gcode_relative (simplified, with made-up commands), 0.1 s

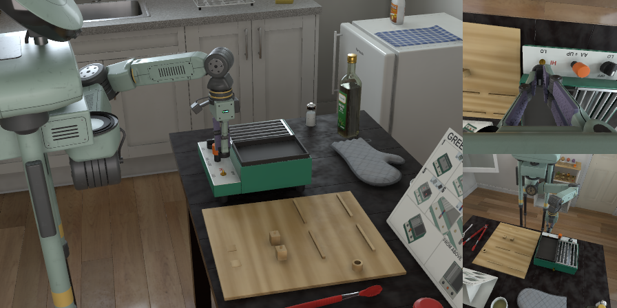R 597 191 167, 0 -1 -100, 4 100 -1, 11. Base. Camera 150 -1312 939, 27 85 -45, 95 -31 -4

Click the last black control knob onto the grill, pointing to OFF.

G91 G1 X-0.1 Y0.3 Z-11.8 A0.0 B0.0 C0.0 S0.1
